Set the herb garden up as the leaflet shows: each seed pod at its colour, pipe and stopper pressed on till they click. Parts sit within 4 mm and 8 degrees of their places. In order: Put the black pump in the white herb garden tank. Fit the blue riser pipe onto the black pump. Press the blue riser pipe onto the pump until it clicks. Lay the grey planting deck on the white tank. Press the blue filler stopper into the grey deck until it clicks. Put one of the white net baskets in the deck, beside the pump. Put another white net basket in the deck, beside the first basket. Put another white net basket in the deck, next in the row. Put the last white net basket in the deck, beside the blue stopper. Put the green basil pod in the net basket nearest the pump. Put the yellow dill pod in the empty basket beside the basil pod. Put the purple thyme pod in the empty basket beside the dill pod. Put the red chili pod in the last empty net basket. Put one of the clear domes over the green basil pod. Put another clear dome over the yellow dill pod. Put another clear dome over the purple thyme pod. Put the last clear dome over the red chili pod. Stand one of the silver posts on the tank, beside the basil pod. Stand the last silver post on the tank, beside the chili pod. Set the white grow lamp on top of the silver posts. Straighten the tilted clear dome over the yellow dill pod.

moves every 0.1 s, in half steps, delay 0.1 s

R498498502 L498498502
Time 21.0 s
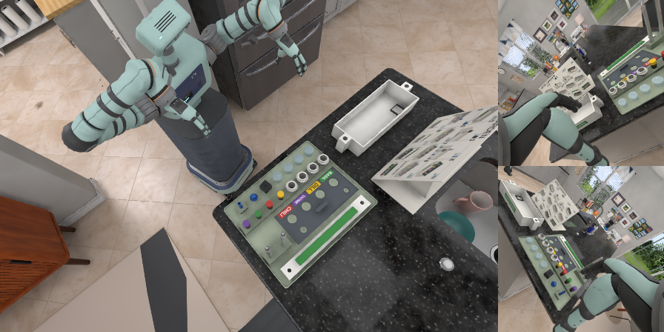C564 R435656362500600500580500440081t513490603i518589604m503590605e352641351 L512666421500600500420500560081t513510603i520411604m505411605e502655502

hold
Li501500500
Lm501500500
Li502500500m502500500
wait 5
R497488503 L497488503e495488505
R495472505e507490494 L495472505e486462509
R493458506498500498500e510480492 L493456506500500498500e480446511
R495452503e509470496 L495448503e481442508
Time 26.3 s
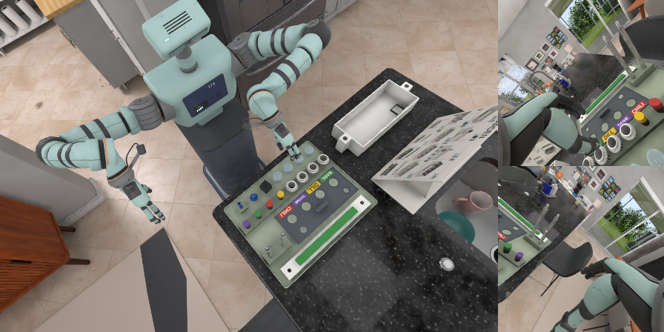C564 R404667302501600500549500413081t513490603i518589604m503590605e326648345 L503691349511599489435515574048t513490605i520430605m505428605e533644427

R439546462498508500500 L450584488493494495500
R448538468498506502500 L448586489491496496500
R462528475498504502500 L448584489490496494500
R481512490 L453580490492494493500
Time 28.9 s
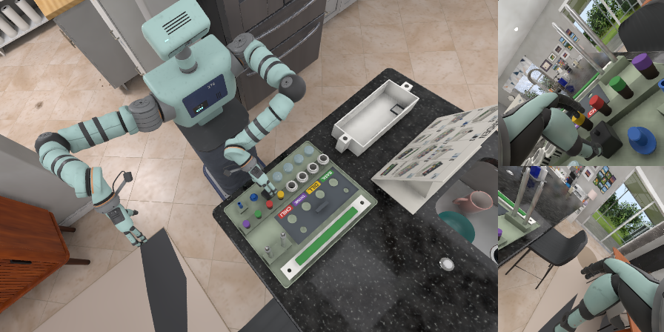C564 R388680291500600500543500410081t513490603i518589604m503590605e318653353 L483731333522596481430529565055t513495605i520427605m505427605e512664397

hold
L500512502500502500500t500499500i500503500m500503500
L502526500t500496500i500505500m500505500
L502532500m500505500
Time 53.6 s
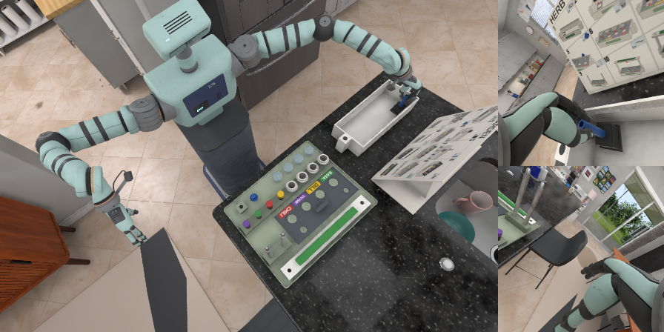C564 R388680291500600500543500410081t513490603i518589604m503590605e318653353 L632723422503600501402503520009t513473604i520451605m505452605e548668469

L498476500t500505500i500494500m500493500
L497480503t500509500i500491500m500490500
Li500492500m500491500
hold
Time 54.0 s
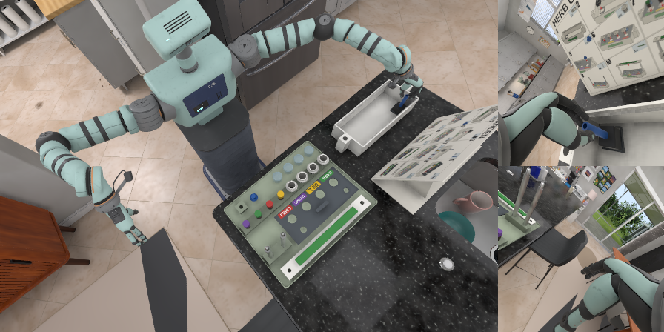C564 R388680291500600500543500410081t513490603i518589604m503590605e318653353 L632720422503600501402503520020t513477605i520445605m505445605e548667469

hold
Lt507505500i498493500m498493500
Lt521519498i498480500m498481500
Lt520528497i498481500m499472500
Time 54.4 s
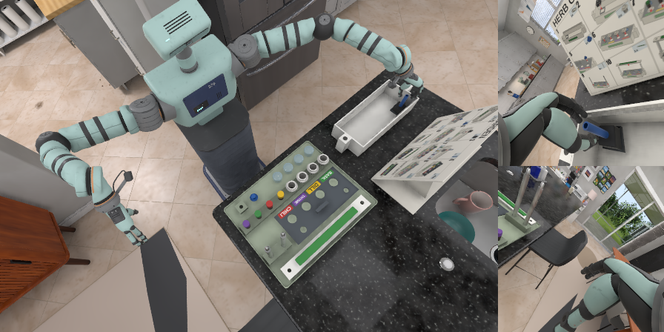C564 R388680291500600500543500410081t513490603i518589604m503590605e318653353 L632720422503600501402503520032t514483605i520438605m505438605e548667469

Lt519529493i501473495m500472498
Lt518525488i502474491m500472494
Lt518519485i503476489m500473489
Lt517510487i503479487m500478489
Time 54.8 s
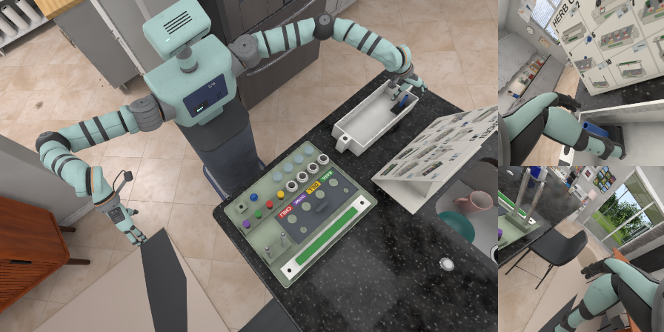C564 R388680291500600500543500410081t513490603i518589604m503590605e318653353 L632720422503600501402503520081t540515599i519407602m504404604e548667469

Lt517503488i502481485m500484491
Lt517499489i501487487m500490494
Lt515498490m500492495
Lt514497490m500493495
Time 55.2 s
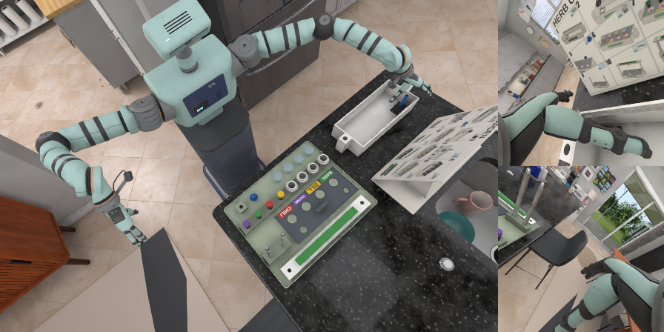C564 R388680291500600500543500410081t513490603i518589604m503590605e318653353 L632720422503600501402503520081t562524582i522382584m503379592e548667469

Lt514495488m500494495
L500498500500500498500t515494485
L504506499497500486500t514494484m500499499
L508516498492502473500t511494486
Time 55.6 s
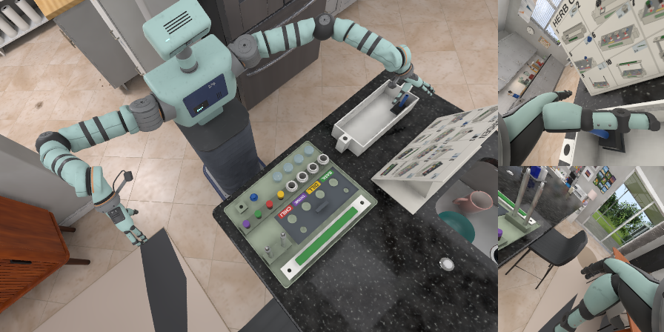C564 R388680291500600500543500410081t513490603i518589604m503590605e318653353 L632720422504600501402504520081t581519568i522382584m503371586e548667469

L509520496491504467500t510493484
L509520496491504467500t510492481
L509522496491504467500t508492482
L509520496491502469500t506492481
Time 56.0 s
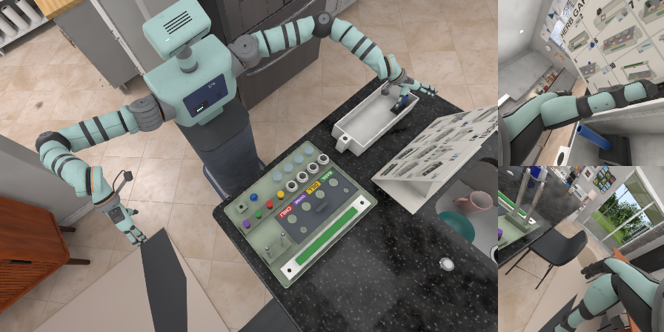C564 R388680291500600500543500410081t513490603i518589604m503590605e318653353 L635725420526596495406527521081t596509548i522382584m503371585e547668474

L507516496493502475500t503495484
L503512497494504481500
L502504500496502489500
L500498500
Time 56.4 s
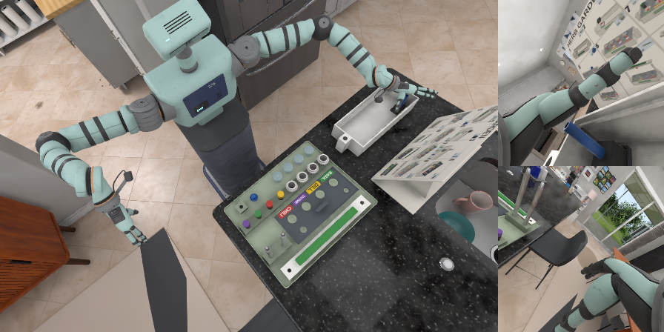C564 R388680291500600500543500410081t513490603i518589604m503590605e318653353 L638729419544589489413545521081t602500528i522382584m503371585e547673476

L498496500500500498500
hold
hold
L499514504502498500500
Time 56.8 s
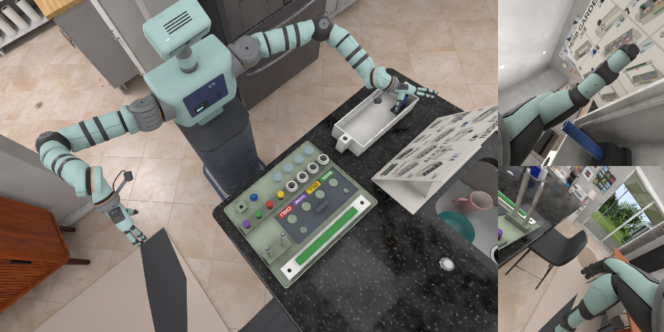C564 R388680291500600500543500410081t513490603i518589604m503590605e318653353 L638729419546588488414547521081t602499527i522381584m503371585e547674476

L499528504
L501528504e503512485
L498522502e503510487
L498518500
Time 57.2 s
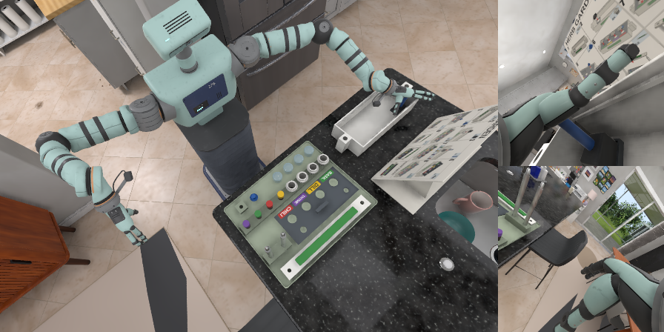C564 R388680291500600500543500410081t513490603i518589604m503590605e318653353 L638734419546588489414547520081t602499527i522381584m503371585e548676474

L500516502
L502520502
L504526501
L508530500
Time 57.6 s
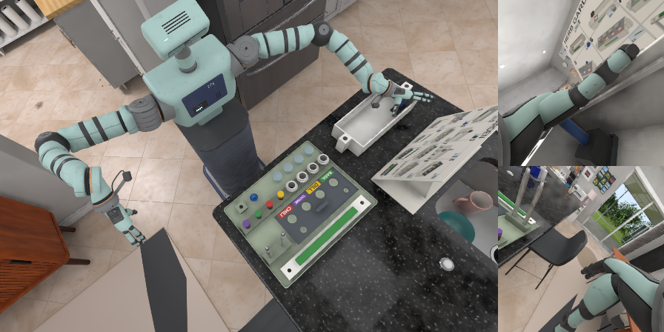C564 R387680291500600500543499410081t513490603i518589604m503590605e318653353 L638736419546588489414547520081t602499527i522381584m503371585e548678473

L511534502
hold
L506528501
L504514499
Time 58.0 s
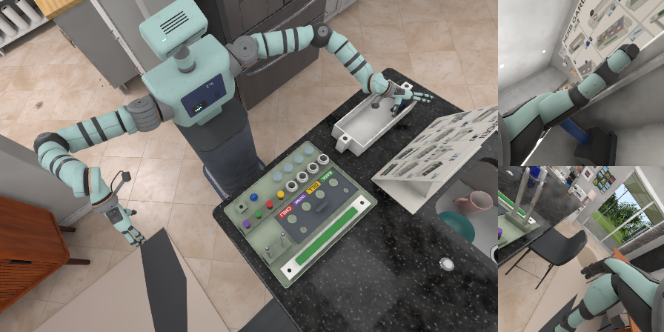C564 R387680291501600500543499410081t513490603i518589604m503590605e318653353 L638737420546588490414547520081t602499527i522381584m503371585e548679472

L502498500
L502476500
L500456500
L497456503
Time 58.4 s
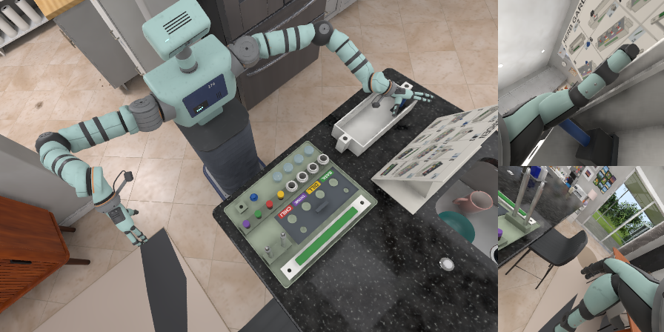C564 R389680291500600500543500410081t513490603i518589604m503590605e318653353 L638735419545589490414546521081t602499527i522381583m503371585e548676474

L495470503
L497484503
hold
hold
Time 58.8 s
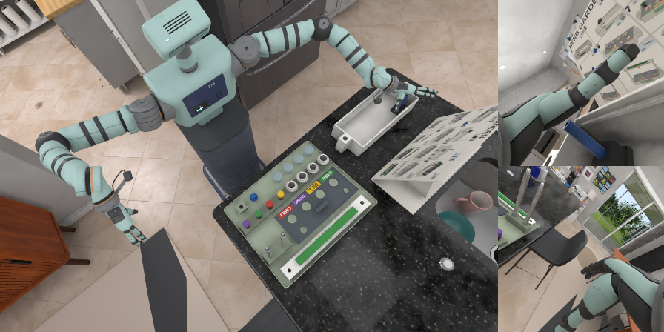C564 R388680291500600500543499410081t513490603i518589604m503590605e318653353 L638729419546588489414547520081t602499527i522381583m503371585e548673476

hold
hold
L497454503t492509528i499522518m502540520
L497414503t474513552i498541522m502550520
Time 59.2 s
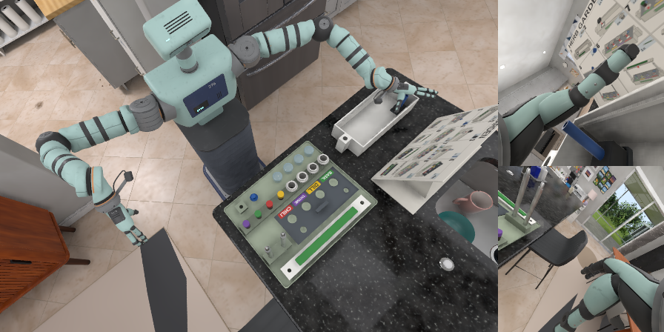C564 R388680291500600500543500410081t513490603i518589604m503590605e318653353 L638729419546588489414547520081t602499527i522380583m503371585e548673476

L496406501t450509563i498538518m501542512
L491418496500502500500t429497549i499525506e491460508
L467454470503506503500t434488528i500516501m500510500e496470499
L441492443506510507500i500512500m500511500e499492496
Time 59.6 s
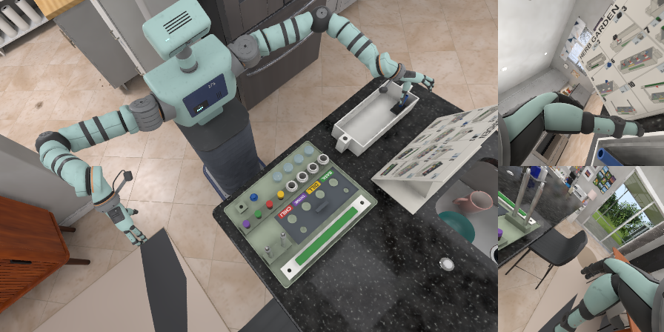C564 R388680291500600500543500410081t513490603i518589604m503590605e318653353 L637711419546588489414547521077t554511595i520422605m505421606e546665479

L427510428506512509500t482488502i500511500m500512500e503502487
L424512424504512509500t495491500i500505500m500511500e502496481
L423508427504512507500t499492500i500504500m500505500
L423508429506514509500t500492500m500503500
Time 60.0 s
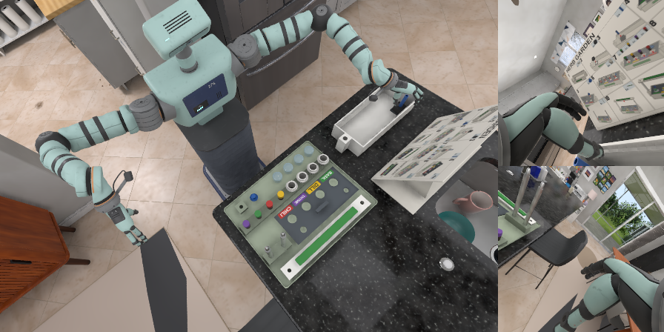C564 R388680291500600500543500410081t513490603i518589604m503590605e318653353 L623712404540591489414541530048t513495605i520435605m505434606e546663477

L425508426506514509500t500491500
L425510426504514509500t500497499i500504499m500504499
L425510426504512509500t501480496i499512498m500512497
L425510426506512509500t500497500i500499500m501500500
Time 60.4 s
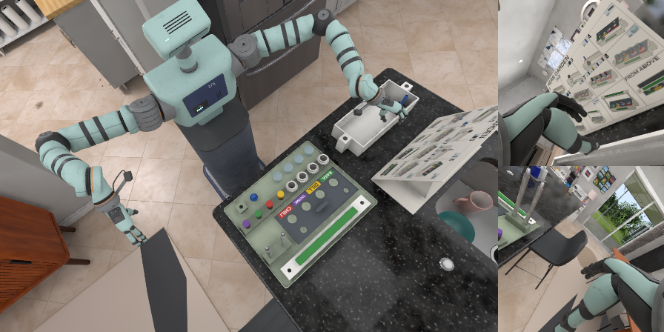C564 R388680291500600500543500410081t513490603i518589604m503590605e318653353 L606715387533594489415534540036t513487605i520438605m505437605e547664470

L425510428506514509500i500496501m500496501e503500448
L425510428506516511500m500494501e499500447
L425512428506518511500e498504441
L425514426506518511500e495508438
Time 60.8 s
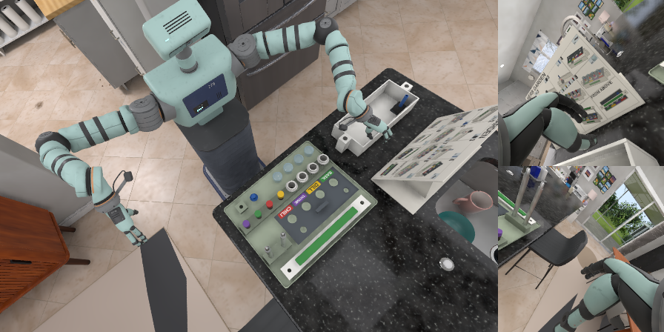C564 R388680291500600500543500410081t513490603i518589604m503590605e318653353 L589718370525596491418526550032t513483605i520438605m505438605e548664458

L425514428506516511500e492510434
L427516428506516511500e488510435
L427518428504514509500e484514428
L425518428504514509500e479512431
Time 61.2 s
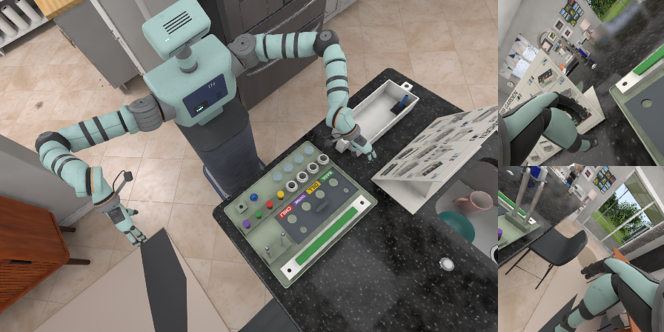C564 R388680291500600500543500410081t513490603i518589604m503590605e318653353 L573722353515599493423516562033t513483605i520438606m505438605e546666444

L428518430504514509500
L428516430504512507500
L426520430506512507500
L428518430504512507500
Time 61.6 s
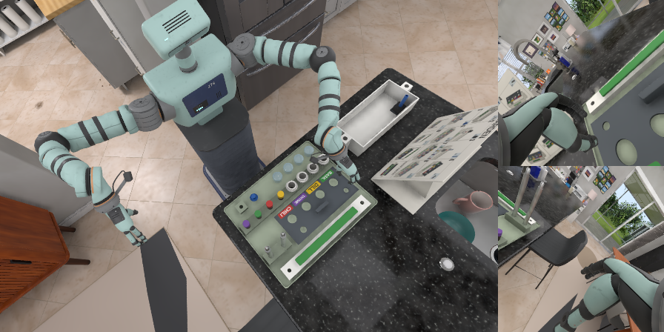C564 R388680291500600500543500410081t513490603i518589604m503590605e318652353 L556727336508600496429509570033t513483605i520438606m505437605e541669428

L430516431504512507500
L433514437504512507500
L449510452501508506500
L467506468501506504500
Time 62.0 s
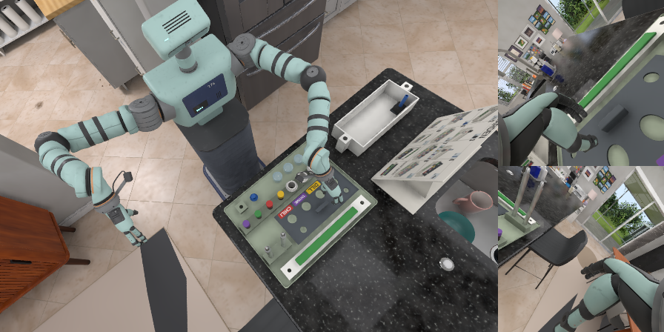C564 R388680291500600500543500410081t513490603i518589604m503590605e318652353 L540731320502600500435501576033t513483605i520438606m505437605e531674412

L483502487
hold
hold
hold
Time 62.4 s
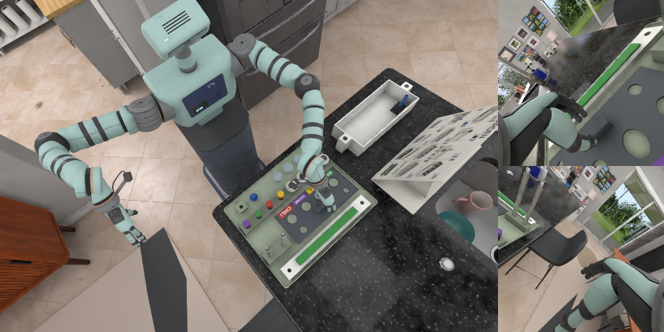C564 R388680291500600500543500410081t513490603i518589604m503590605e318652353 L535732315500600501437500578033t513483605i520438606m505437605e527676408

hold
hold
hold
L503498503
hold
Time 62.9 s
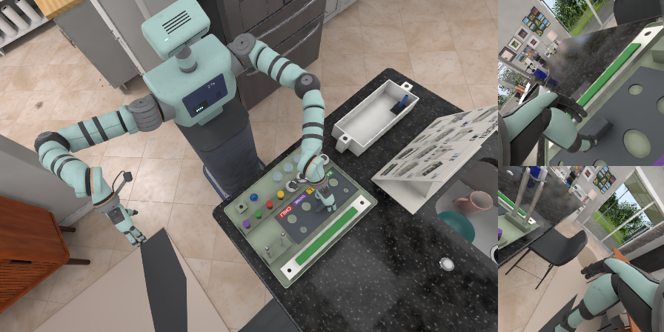C564 R388680291500600500543500410081t513490603i518589604m503590605e318652353 L536732315500600501437500578033t513483605i520438606m505437605e527676408

hold
hold
L501518504498500500500t500493500i500506500m500505500
L501540506e497520497
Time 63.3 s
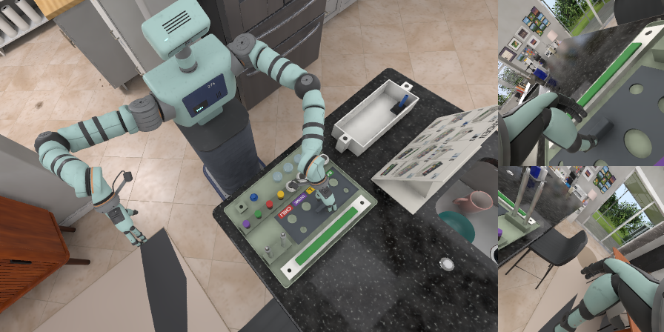C564 R388680291500600500543500410081t513490603i518589604m503590605e318652353 L536733315500600500437500578033t513483605i520438606m505438605e527676408

L501544506t500493500i500506500m500505500e495522495
L498536502t500495500i500506500m500505500e493522495
L498520502t500495500i500506500m500505500
Lt500495500i500506500m500505500
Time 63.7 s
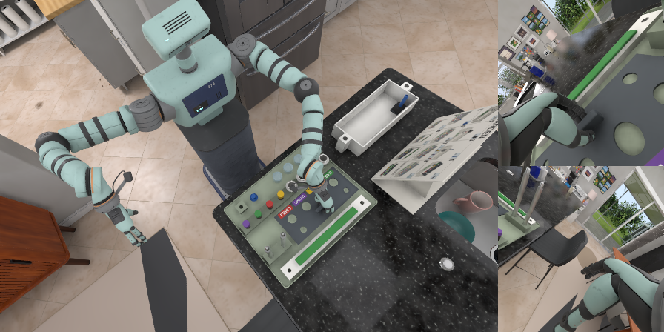C564 R388680291500600500543500410081t513490603i518589604m503590605e318653353 L536743316500600500438500578017t513475605i520446606m505445605e526681407

Lt500494500i500506500m500505500
Lt500498499i500501499m500505500
Lt500497499i500504499m500501500
Lt500490497i499506498m500503498
Lt501483494i498509497m500505497
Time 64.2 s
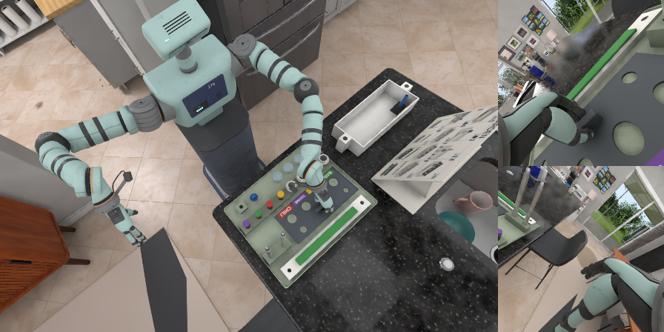C564 R388680291500600500543500410081t513490603i518589604m503590605e318653353 L536743316500600500437500578011t513473605i520450606m505449606e526681407

Lt502479492i498511496m500507496
hold
Lt502481493m499507497
hold
L501494504
L501480504
L501464504
L499446504
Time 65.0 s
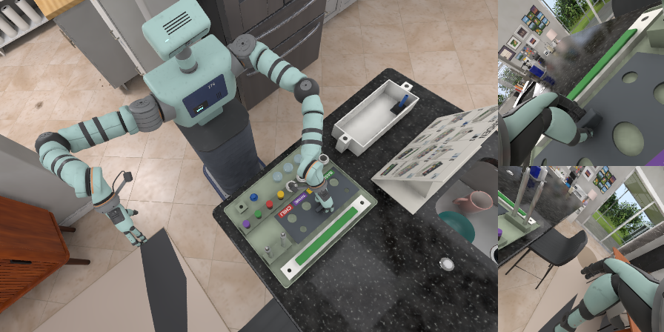C564 R388680291500600500543500410081t513490603i518589604m503590605e318653353 L536742316500600500437500578009t513471605i521450606m505449605e526680407

L499430504
L507426513
L513428524
L532434542e531464538
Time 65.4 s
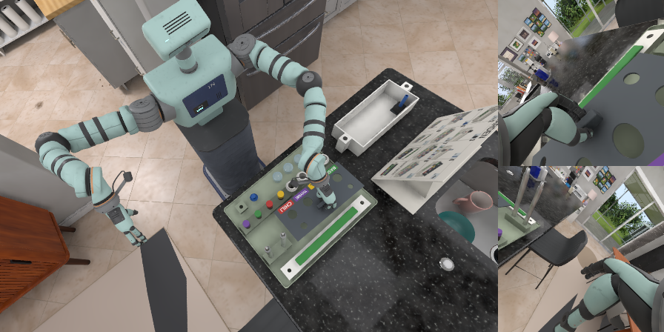C564 R388680291500600500543500410081t513490603i518589604m503590605e318653353 L537728317500600500437500578009t512471605i521450606m505449605e529674410

L548444561e540466555
L559456575500502502500e545474568
L565464584e543476577
L566474588502500502500
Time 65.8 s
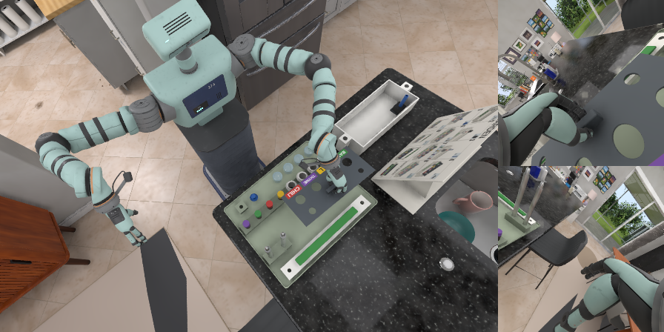C564 R388680291500600500543500410081t513490603i518589604m503590605e318653353 L546717328500600499438501578009t512471605i521450606m505449605e537666422

L566480586
L568486586502500502500
L570488587
L568486588
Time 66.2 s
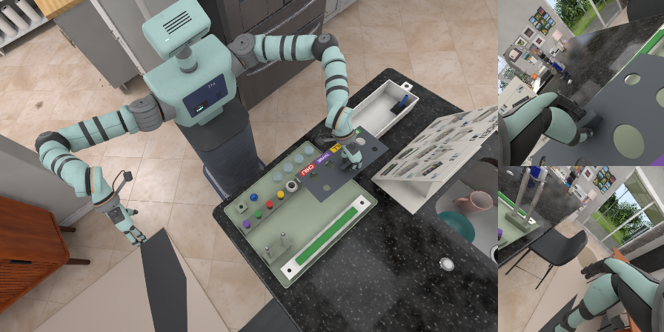C564 R388680291500600500543500410081t513490603i518589604m503590605e318653353 L561713347500600500438500579009t512471605i521451606m505449605e545663441

L568486588502500502500
L566486586
L566486586t504481493
L566488586
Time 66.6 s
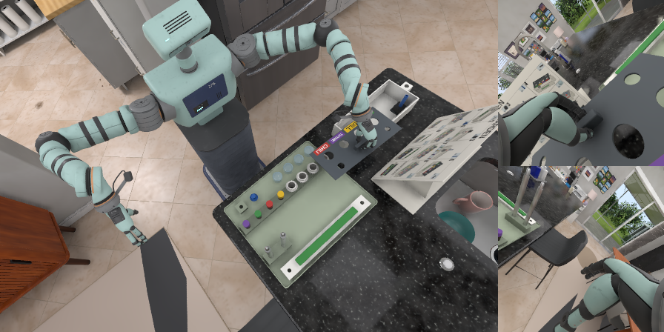C564 R388680291500600500543500410081t513490603i518589604m503590605e318653353 L576710367499600501438499579009t512471605i521451606m505449605e548662458

L565486584
L567486584502500502500
L567486584
L563486583e493492534
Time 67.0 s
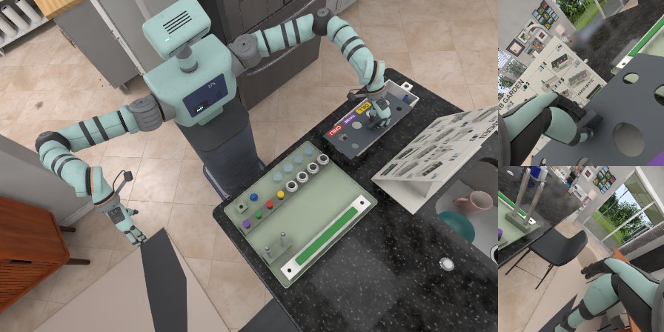C564 R388680291500600500543500410081t513490603i518589604m503590605e318653353 L591708386498600501438498579009t513472605i521450606m505450605e547662471

L558488578
L548502563502498500500
L534516546
L518524525
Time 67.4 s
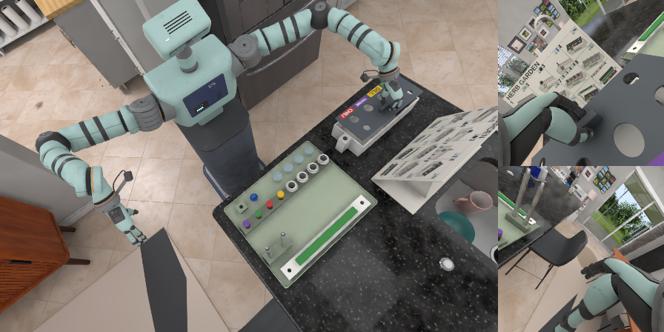C564 R388680291500600500543500410081t513490603i518589604m503590605e318653353 L604708402498600502438497578009t513472605i521450606m505450605e545662478

L504526509
L498514502
hold
hold
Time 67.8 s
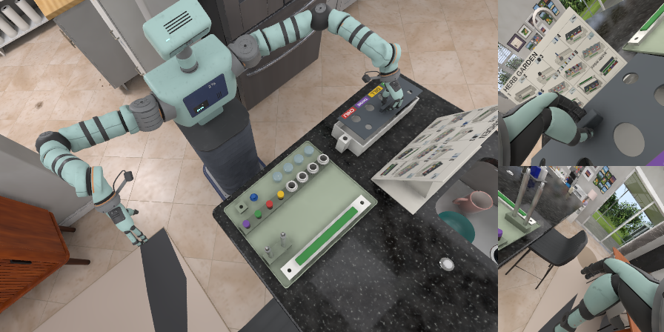C564 R388680291500600500543500410081t513490603i518589604m503590605e318653353 L606713406498600502438497578009t513472605i521450606m505450605e546663479

hold
hold
L496496501
L496496499
hold
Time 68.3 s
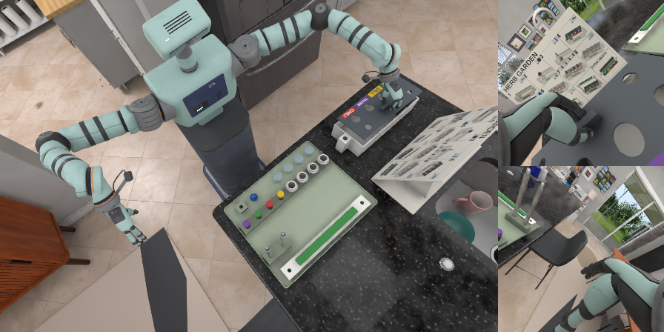C564 R388680291500600500543500410081t513490603i518589604m503590605e318653353 L606713406498600502438497578009t513472605i521450606m505450605e546663479

L496494501
hold
hold
L498500500
L496506501
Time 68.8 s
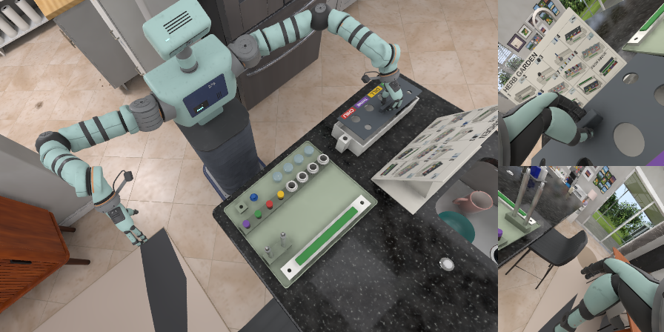C564 R388680291500600500543500410081t513490603i518589604m503590605e318653353 L606713405498600502438497578009t513472605i521450606m505450605e546663479

L497510503
L497508503
L496504501
hold
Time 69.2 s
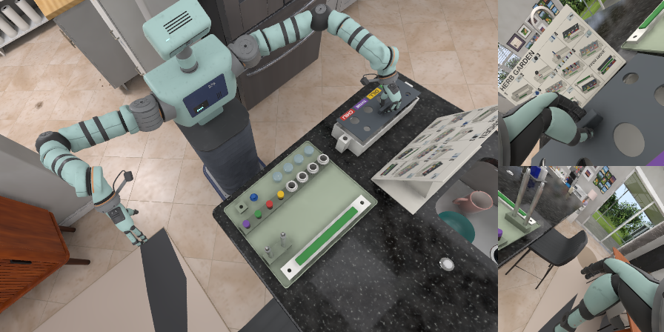C564 R388680291500600500543500410081t513490603i518589604m503590605e318653353 L606716405498600502438497578009t513472605i521450606m505450605e546664479

hold
hold
L498498502
L498500502
L497504503
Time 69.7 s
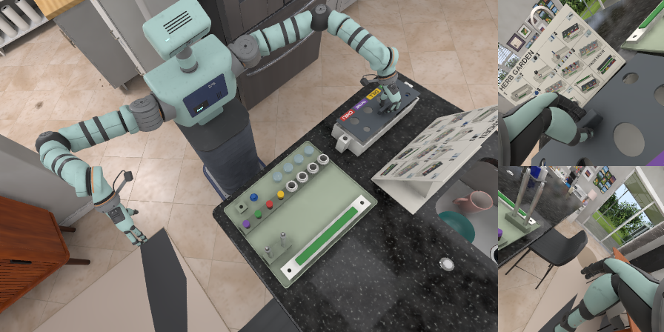C564 R388680291500600500543500410081t513490603i518589604m503590605e318653353 L606717405498600502438497578009t513472605i521450606m505450605e546664479

L496506501
L498508500
L498510502
hold
